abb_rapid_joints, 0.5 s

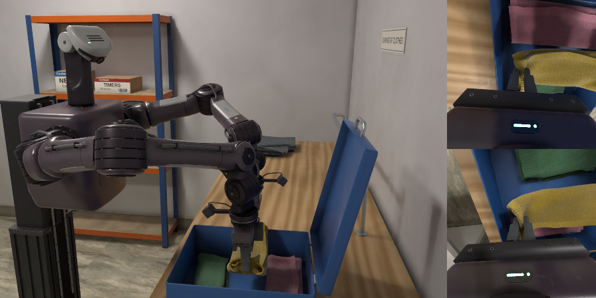R joints 107 30 -114 90 -70 15 148, 539 -135 130, 4 7 -100, -3 100 7, 8. L joints 106 22 -111 88 -71 14 158, 533 76 130, 5 -7 -100, 3 -100 7, 9. Torso joints 685. Base. Camera 653 -1043 674, -18 95 -26, 98 18 0
T_ROB_R: MoveAbsJ [107.3,30.4,-113.5,90.0,-70.3,14.6,147.9], vmax, fine, tool0;
T_ROB_R: g_MoveTo 7.9;
T_ROB_L: MoveAbsJ [105.7,22.4,-110.9,88.0,-70.7,14.0,158.0], vmax, fine, tool0;
T_ROB_L: g_MoveTo 9.5;
Set_torso [684.6];
Set_base [0.0,0.0,0.0];

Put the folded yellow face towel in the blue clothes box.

T_ROB_R: MoveAbsJ [103.6,27.7,-116.5,87.0,-67.4,12.6,147.4], vmax, fine, tool0;
T_ROB_R: g_MoveTo 5.5;
T_ROB_L: MoveAbsJ [102.3,19.3,-114.1,84.7,-68.3,12.4,158.4], vmax, fine, tool0;
T_ROB_L: g_MoveTo 6.0;
Set_base [0.0,0.1,0.0];
